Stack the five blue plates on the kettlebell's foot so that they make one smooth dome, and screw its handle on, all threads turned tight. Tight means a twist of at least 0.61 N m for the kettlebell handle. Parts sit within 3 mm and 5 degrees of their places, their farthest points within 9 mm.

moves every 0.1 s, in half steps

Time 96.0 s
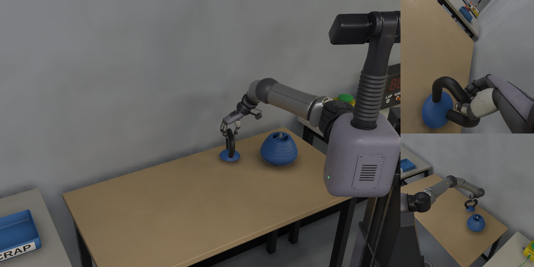C530 R535748668500600500402500482017t514525604i517555605m503554605r489554602e562669609

R563400492500488500500
R585390492500482500500t501527488i500484494m501492496
R595388493500480500500
R601390492500478500500
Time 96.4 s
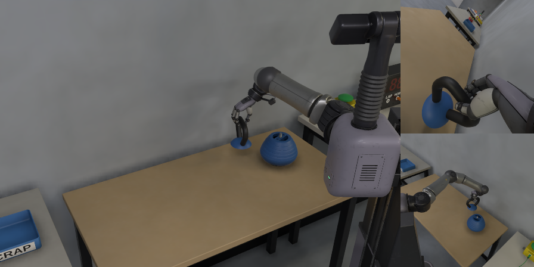C530 R548731667500600500404500473018t514525604i518555605m504554605r490554602e562659609

R603392492500478500500
R609402490500476500500
R617416491500474498500
R622438489500474498500e542480528
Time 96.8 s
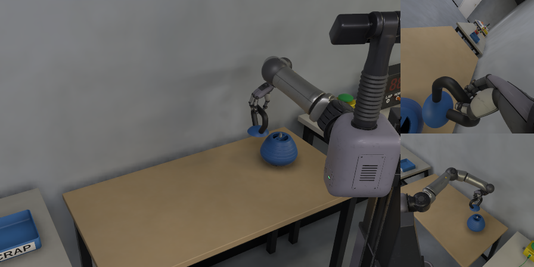C530 R566717666500600500408500460018t514525604i518555605m504554605r490554602e566651610

R621458491500474500500e553478531
R607480490500478500500e555482533
R591496491500480500500e555486531
R565506492500486500500e542492522
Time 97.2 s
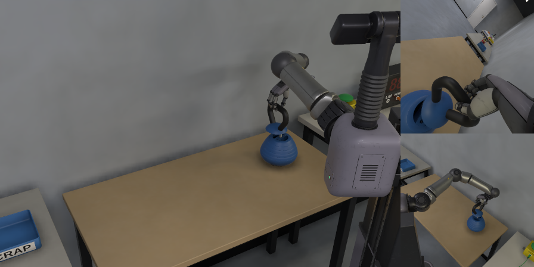C530 R584714665499600500414500449018t514525604i518555605m504555605r490554602e574648615

R541510494500490498500e530500519
R520506496t500527488i499483494m500491497r500495498
R509502495
hold
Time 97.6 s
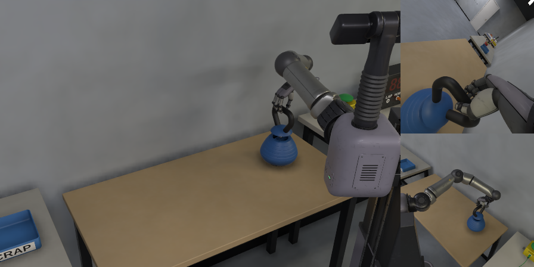C530 R588716665500600500416500446018t514525604i517555605m503554605r490554602e577648617

hold
hold
Rt499526489i500484494
R498494496
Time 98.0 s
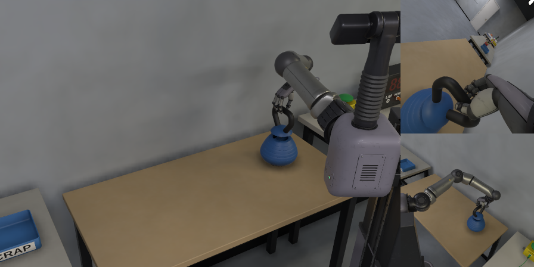C530 R588717665500600500416500446018t514525604i518555605m503554605r489554602e577648616

R496500496
R496504496
R496506496i499485495
R498506496t499525490
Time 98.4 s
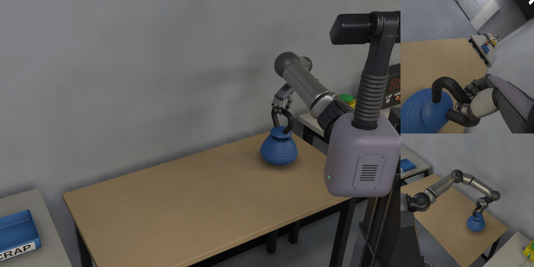C530 R587718665500600500416500446018t513524604i518555605m503554605r489554602e577648617

R500506496
R500508496
R500508496
R500508496
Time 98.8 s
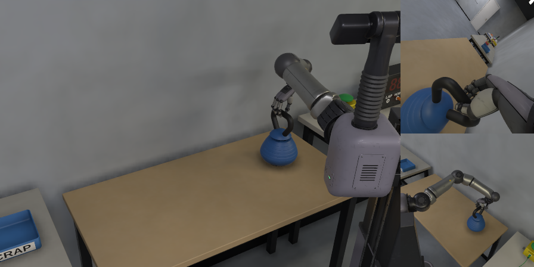C530 R587721665500600500416500446018t513524604i518554605m503554605r489554602e577649617

R500506496
R500504496
R498500496t499525490i499487495m500493497r501496499
hold
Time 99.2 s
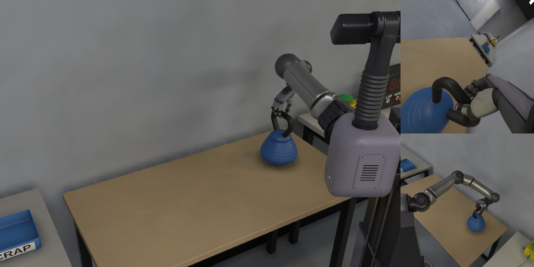C530 R587722665500600500416500446018t513524604i517554605m503553605r490554602e578650617

R498492496
hold
hold
hold
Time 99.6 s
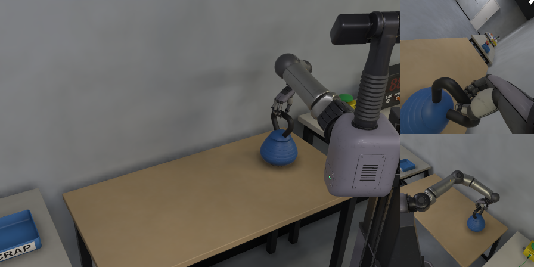C530 R587722665500600500416500446018t513524604i517554605m503554605r490554602e577650617

hold
hold
R498494496500516500500t499527489i500486495m501493497
R498494498500534500500
